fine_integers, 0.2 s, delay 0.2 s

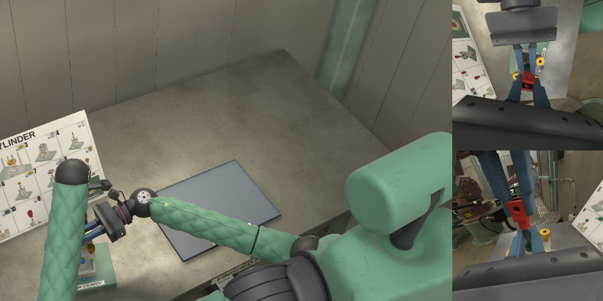R 645 487 175, -20 97 -14, 98 21 0, 14. L 646 486 229, 0 0 -100, -99 11 0, 22. Base. Camera -383 644 1656, 60 -33 -73, -37 -92 12
64542,48721,17460,-11469,-14103,-9936,1364,64602,48574,22943,20913,-23422,-27,2165,0,0,0

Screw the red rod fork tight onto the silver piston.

64524,48737,17441,-11474,-14123,-9932,0,64610,48579,22959,15552,-27268,-6,0,0,-3,-3
